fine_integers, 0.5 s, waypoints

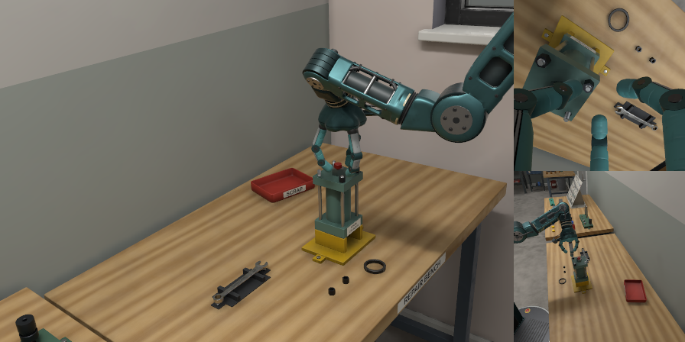R 430 235 238, 1 0 -100, -55 84 0, 42, tips 0 -29 152, 25 15 152, -25 15 152. Base. Camera -562 748 729, 87 -28 -41, -33 -94 -7
42994,23512,23772,-8930,30060,-2,4168,0,-2891,15244,2542,1468,15243,-2524,1457,15213,0,0,0

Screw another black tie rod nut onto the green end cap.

34487,27311,12609,-12575,28753,33,4214,0,-2905,15243,2563,1503,15240,-2585,1415,15210,6,0,3
